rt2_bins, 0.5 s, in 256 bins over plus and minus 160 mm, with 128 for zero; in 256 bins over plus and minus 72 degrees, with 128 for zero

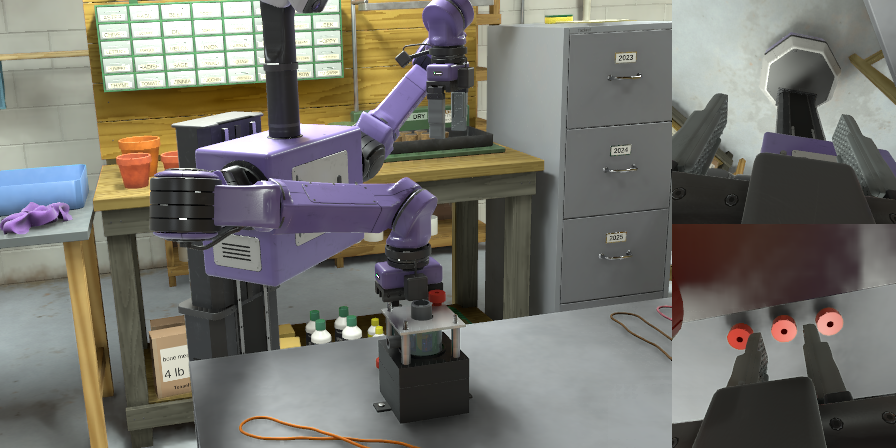R 413 -213 49, 1 0 -100, -73 -69 0, 34. L 325 152 322, 0 0 -100, 0 -100 0, 94. Base. Camera 920 -1253 550, -50 82 -26, 86 51 -4

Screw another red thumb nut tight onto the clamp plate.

0 128 128 118 128 128 128 163 128 128 128 128 128 128 0 128 128 128
